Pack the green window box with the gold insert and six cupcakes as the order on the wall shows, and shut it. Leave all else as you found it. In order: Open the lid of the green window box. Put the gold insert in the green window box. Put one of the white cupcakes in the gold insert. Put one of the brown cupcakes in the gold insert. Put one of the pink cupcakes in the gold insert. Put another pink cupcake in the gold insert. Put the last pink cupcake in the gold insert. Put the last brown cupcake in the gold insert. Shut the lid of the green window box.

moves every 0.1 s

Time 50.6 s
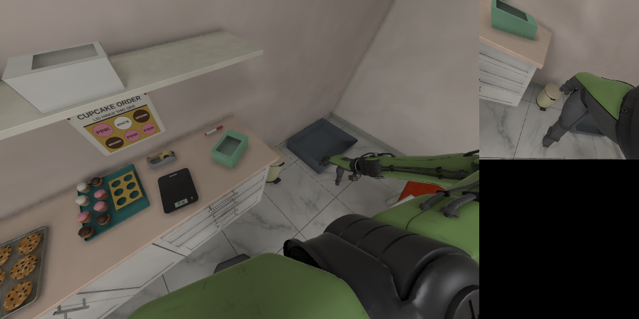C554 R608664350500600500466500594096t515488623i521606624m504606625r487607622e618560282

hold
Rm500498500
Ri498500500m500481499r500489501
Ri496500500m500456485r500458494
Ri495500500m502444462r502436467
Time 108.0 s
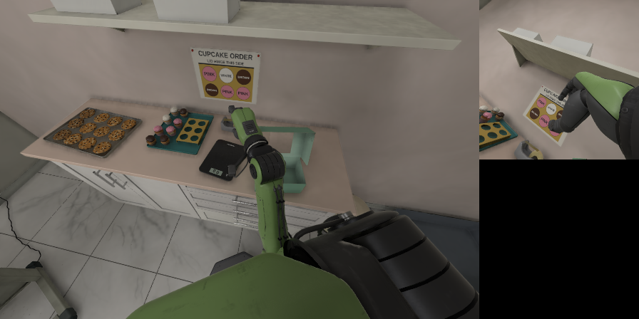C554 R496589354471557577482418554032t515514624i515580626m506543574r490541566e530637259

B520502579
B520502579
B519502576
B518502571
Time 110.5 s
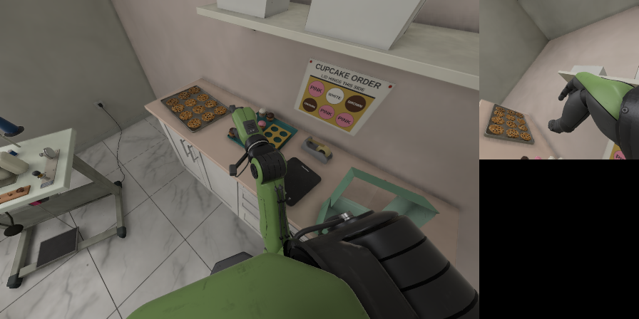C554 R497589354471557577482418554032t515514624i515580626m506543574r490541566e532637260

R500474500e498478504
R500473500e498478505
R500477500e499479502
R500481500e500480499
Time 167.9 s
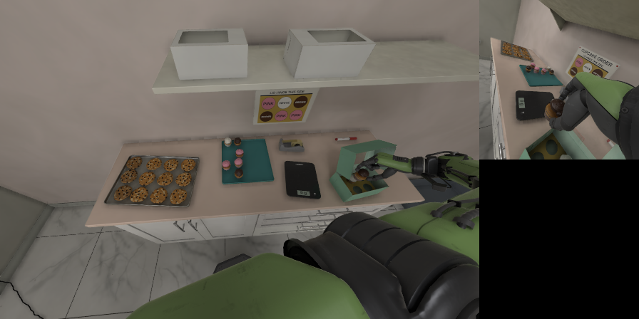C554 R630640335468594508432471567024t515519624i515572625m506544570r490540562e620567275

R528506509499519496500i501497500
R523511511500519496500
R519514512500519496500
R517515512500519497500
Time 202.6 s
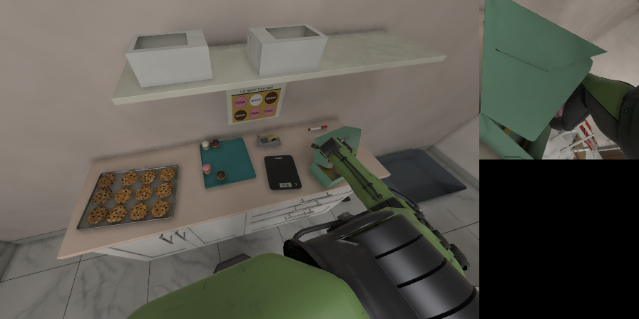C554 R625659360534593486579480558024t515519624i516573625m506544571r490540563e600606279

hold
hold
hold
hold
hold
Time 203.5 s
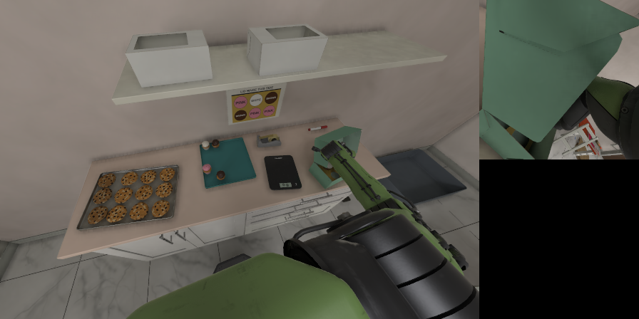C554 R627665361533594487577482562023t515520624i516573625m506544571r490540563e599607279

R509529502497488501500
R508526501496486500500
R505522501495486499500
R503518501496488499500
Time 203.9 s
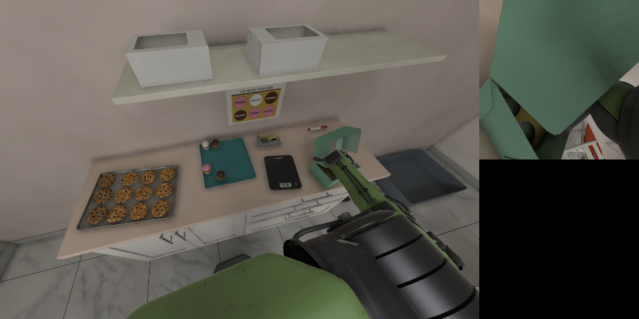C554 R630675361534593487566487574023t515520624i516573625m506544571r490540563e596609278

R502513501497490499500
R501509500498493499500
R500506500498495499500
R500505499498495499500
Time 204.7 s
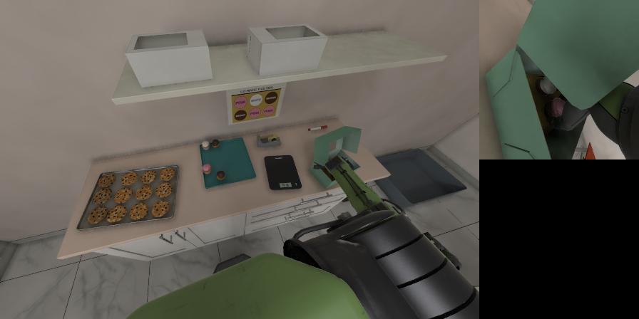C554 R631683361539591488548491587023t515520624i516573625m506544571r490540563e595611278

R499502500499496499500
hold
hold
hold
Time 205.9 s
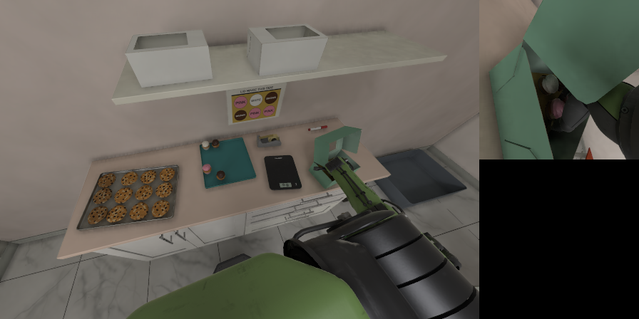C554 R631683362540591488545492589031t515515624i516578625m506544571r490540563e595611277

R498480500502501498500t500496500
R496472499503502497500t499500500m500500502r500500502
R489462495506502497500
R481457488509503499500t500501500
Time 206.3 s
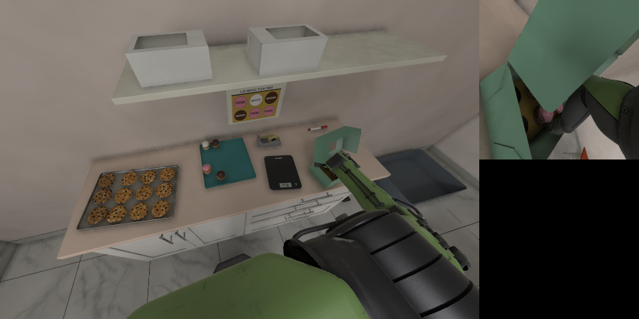C554 R629671361544590493546485587035t515512624i516580625m506543574r490540566e602605273

R472462478509504500500
R465471470508503502500
R460479467506502503500
R457485468504501505500
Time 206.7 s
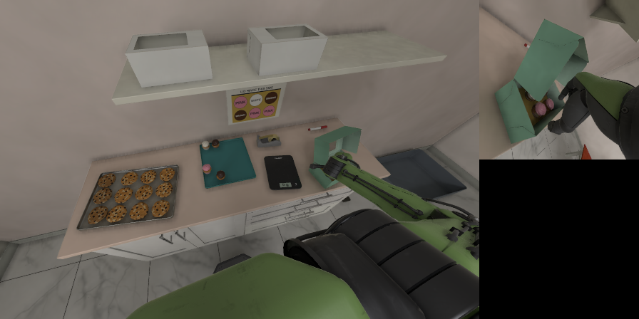C553 R615657350542591502550475583035t515512624i516580625m506543574r490540566e614591267

R453490474503499507500
R449495482502497510500
R446500492501495512500
R445503500501493513500
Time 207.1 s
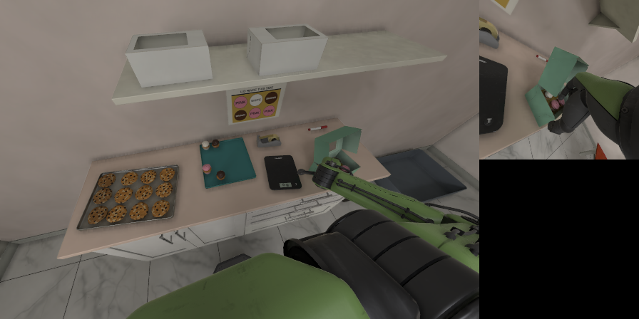C554 R593654342529596507549479584035t515512624i516580625m506543574r490540566e614593263

R445505505501491513500
R446506507501491513500
R446506508502491513500
R446506508502491512500
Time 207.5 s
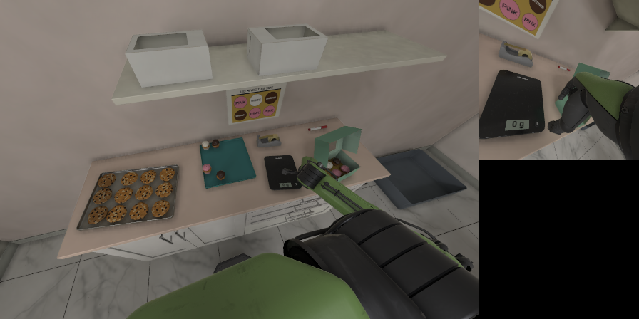C554 R569656345509599511541486590035t515512624i516580625m506544574r490540566e601610259

R446506508503491512500
R447507509503491512500
R447507509503491512500
R446507508503492511500
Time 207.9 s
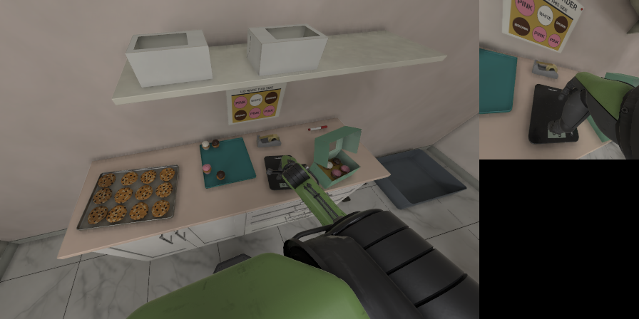C554 R546659350490598515531489594035t515512624i516580625m506544574r490540566e583625257

R445507508503492511500
R446508508504492511500
R446507507504492510500
R446507507504493510500
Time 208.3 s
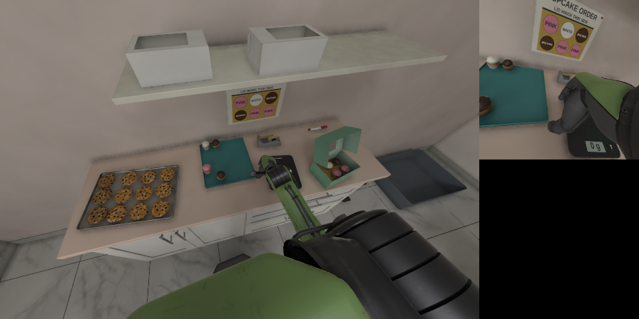C554 R522662353473595518521488597035t515512624i516580625m506543574r490540566e562634255

R445507507504494510500
R445508507504494509500
R445508507505494509500
R446507507505495508500
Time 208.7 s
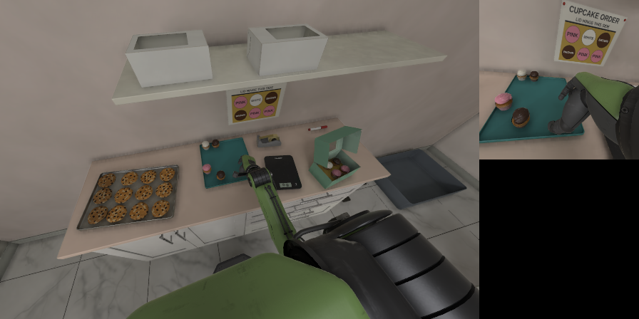C554 R498665357459589521514484598035t515512624i516580625m506544574r490540566e542638255

R448508506504495508500
R451507505504496507500
R463506504504497505500
R476504502503498503500
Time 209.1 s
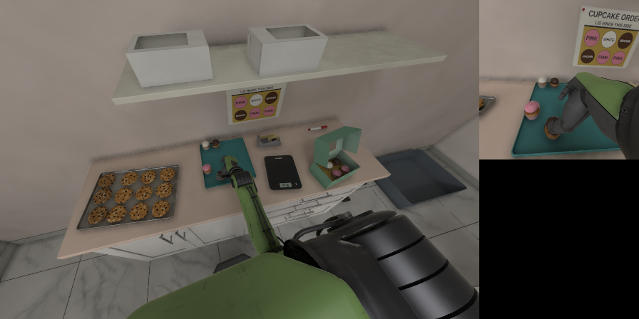C554 R478668360449583523510479597035t515512624i516580625m506543574r490540566e527637256

R488502501
hold
hold
hold
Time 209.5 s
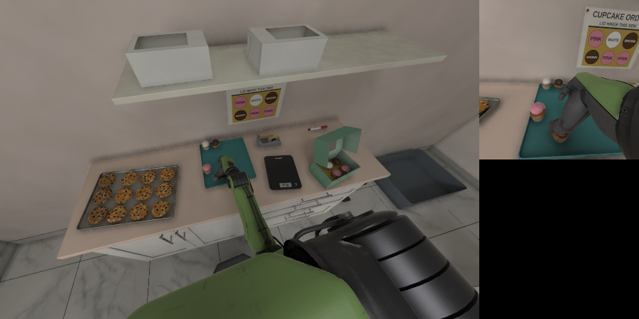C554 R475668360448582523509478597035t515512624i516580625m506543574r490540566e525636256

B500500505
B500500517
B500500531
R499500500 B500500534
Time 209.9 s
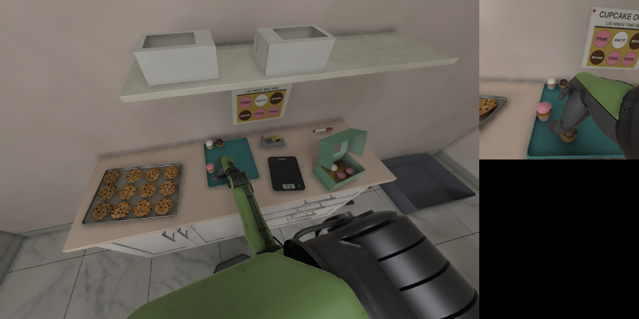C554 R474668360448582523509478597035t515512624i516580625m506543574r490540566e524636256

B500500524
hold
hold
hold
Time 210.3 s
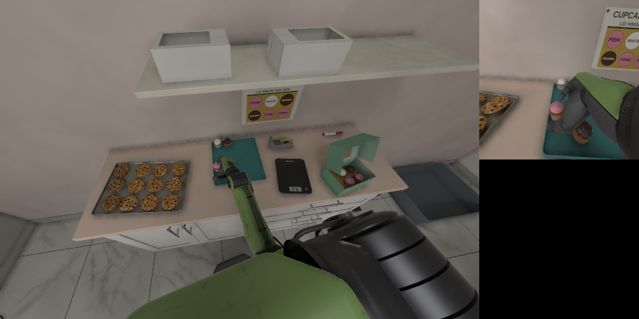C554 R475668360448582523509478597035t515512624i516580625m506543574r490540566e525636256

R501500500
R500500500
hold
hold
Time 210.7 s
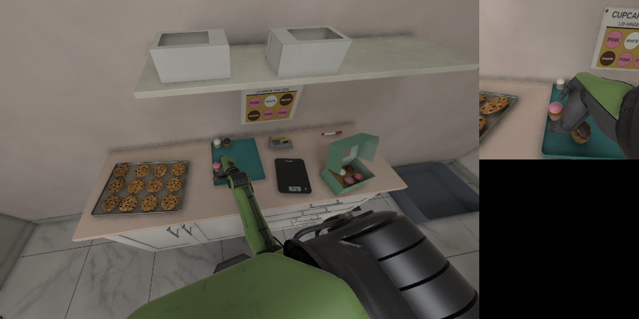C554 R475668360448582523509478597035t515512624i516580625m506543574r490540566e525636256

hold
hold
hold
hold
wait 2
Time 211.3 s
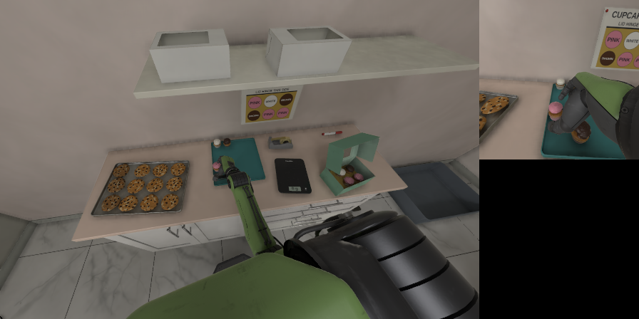C554 R475668360448582523509478597035t515512624i516580625m506543574r490540566e525636256

R500502506t500502500i500498500
R499504513500500499500t500503500i500497500m500500498r500500499
R496507521t500502500i500498500m499500500r500500501
R493511527499500499500t500503500i500497500m500500499r500500499
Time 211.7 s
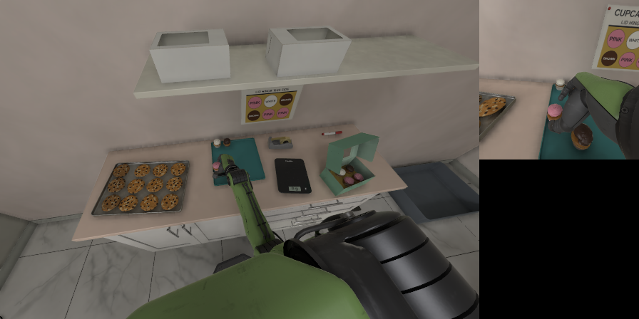C553 R474670365449583523509478597032t515514624i516578625m506544573r490540565e525636262

R493518526498500498500t500501500i500501500m500500501r500500501
R495523520498500498500
R498522510498500498500
R500517503
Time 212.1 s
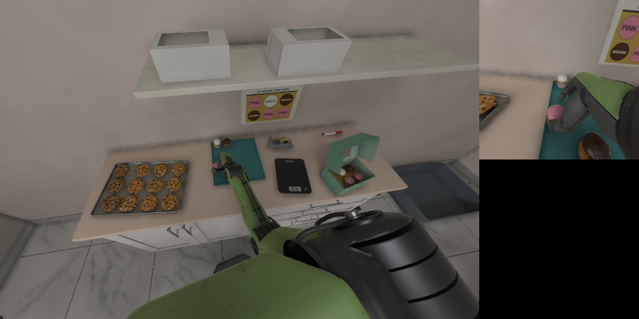C554 R472679373450584520508481598031t515515624i516579625m506544574r490540566e523633272

R501512500499500499500
R501509500499500499500
R500505500
hold
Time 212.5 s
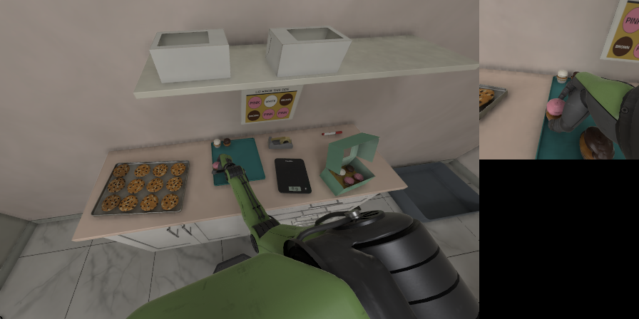C554 R472683373451585519508482598031t515515624i516579625m506544574r490540566e523633274

hold
hold
Rt500504500i500497500
Rt500505500i500496500
Ri500496500
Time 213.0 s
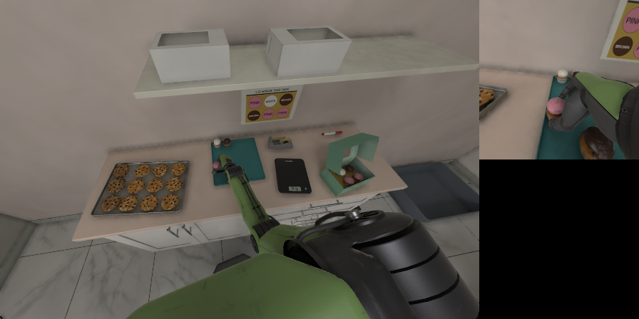C554 R472683373451585519508482598028t515518624i516577625m506544574r490540566e523633274

Rt500504500i500496500
R500500500t500499500i499500500
Rt500502500i500499500m500500499r500500499
Rm500500498r500500498
Ri500498500m500500497r500500497
Ri500497500
Rt500502500
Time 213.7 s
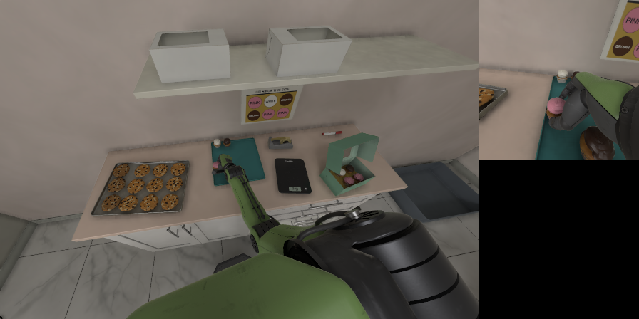C554 R472683373451585519508482598025t515519624i515575625m506544571r490540563e523633274

Rm500500499r500500499
R500499500t500503500
R500494500
R500487499501500501500i500497500
R505477498502501502500t500503499
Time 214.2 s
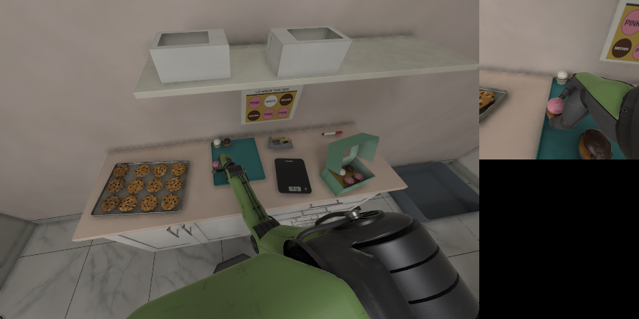C554 R472680373451585520508482598024t515520625i515575625m506544570r490540563e523633273

R513470495502502501500
R526468491502504501500
R538470488501505500500t500503500
R546477485501506500500
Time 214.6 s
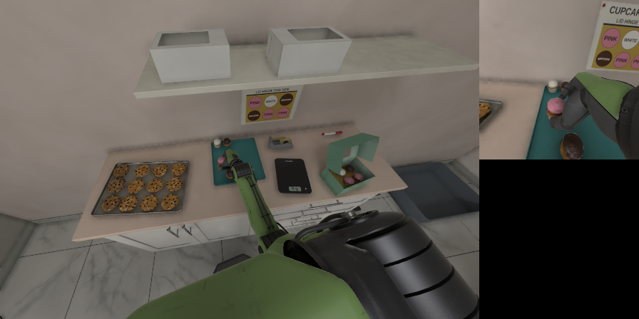C554 R483667370451584525513479597024t515520624i515574625m506544570r490540563e530636266

R550483483501507500500
R551488481501506499500
R551490481502506499500
R552492481503505499500
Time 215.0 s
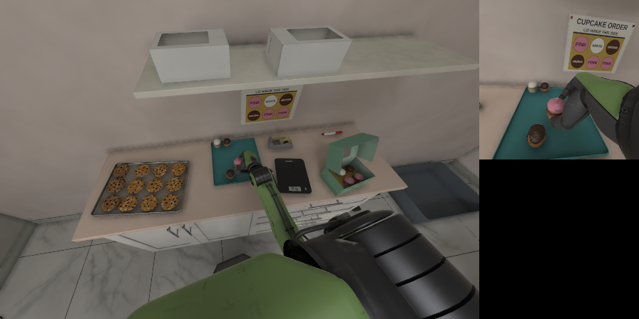C554 R504661362455584531522477595023t515521625i515574625m506544570r490540563e549637256

R553492482503504499500
R554493482504502499500
R554493483505499500500i500496499
R554492486504496500500
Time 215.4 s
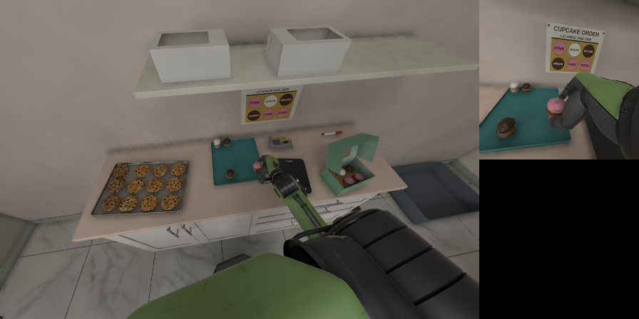C554 R527658354456582537525471593023t515521625i515574625m506544570r490540563e578628249

R554491489502492500500
R551491494500487500500
R546492499498484500500
R541493504496483500500
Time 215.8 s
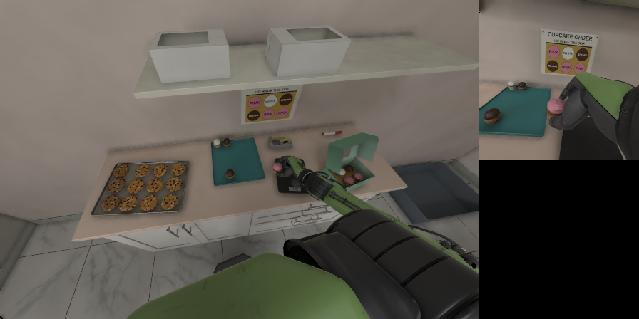C553 R549654351450581529508471595023t515521625i515573625m506544570r490540563e610599256

R537492506495482500500
R535490506495481499500
R535489505496481499500
R537486503497481500500
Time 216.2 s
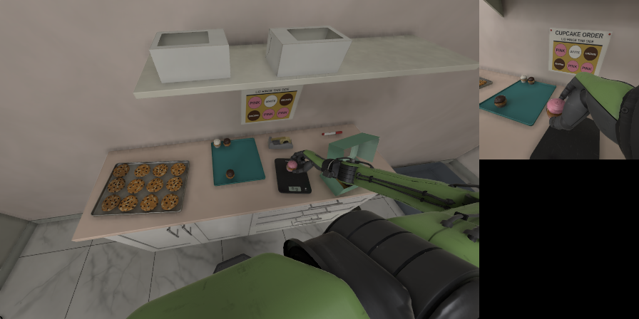C554 R563651352446583512485477596023t515521625i515573625m506544570r490540563e619574271

R539483501497481500500
R541479499497482501500
R542475496498483501500
R544472493499484501500
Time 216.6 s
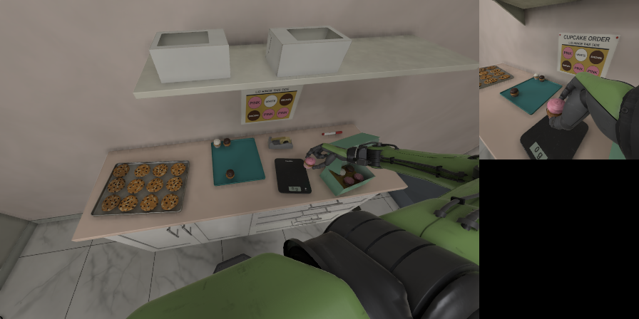C554 R580643352444583493460480589023t515521625i515573625m506544570r490540563e619562280

R545471490500486502500
R547473489500491502500t499504499
R549476488501496501500
R551486490501503499500
